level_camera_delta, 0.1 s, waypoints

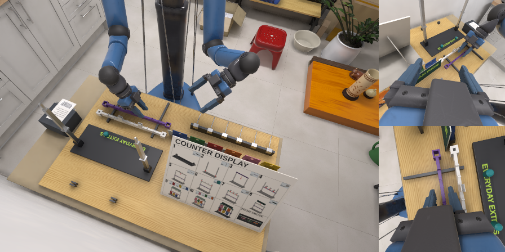R -170 826 519, 47 87 -17, -34 0 -94, 32. L 67 652 473, -76 56 -33, -40 0 92, 94. Base. Camera 1763, 5 88 48, 100 -5 0

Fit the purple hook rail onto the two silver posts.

R500506501 L500500499500500500500 B500501500
